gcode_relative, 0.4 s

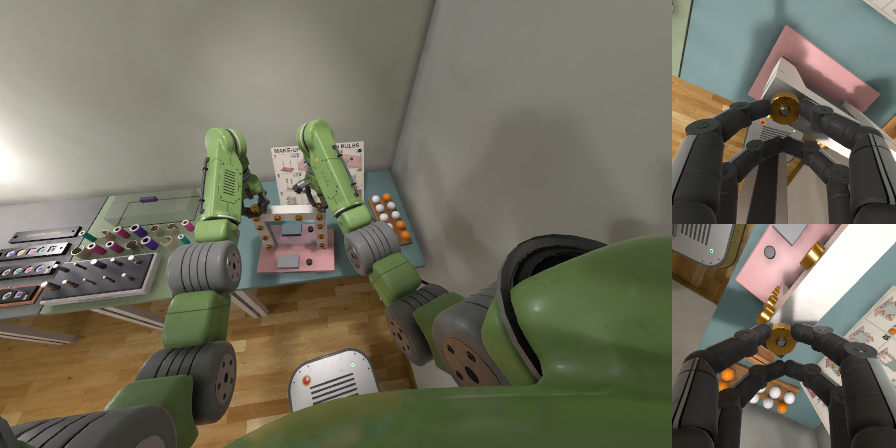R 598 -104 1078, -1 0 -100, 89 45 0, 15, tips 19 -18 146, 18 13 145, -18 5 142, -18 -5 142. L 628 113 1077, 0 0 -100, 29 -96 0, 20, tips 19 18 146, 18 -18 146, -18 -6 141, -18 5 141. Base. Camera 104 -19 1668, 55 -16 -82, -27 -96 0

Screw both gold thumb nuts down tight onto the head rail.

T1 G91 G1 X0.5 Y0.3 Z0.9 A0.0 B-0.1 C-0.3 S15.2
T1 M100 (thumb) -0.1 -25.9 12.0
T1 M100 (index) 0.0 30.7 16.8
T1 M100 (middle) 0.0 22.2 12.3
T1 M100 (ring) 0.0 -22.6 13.8
T2 G91 G1 X0.3 Y0.2 Z0.8
T2 M100 (thumb) 1.2 24.8 10.9
T2 M100 (index) -2.0 -33.9 17.0
T2 M100 (middle) 0.0 -20.0 10.8
T2 M100 (ring) 0.0 19.7 10.7
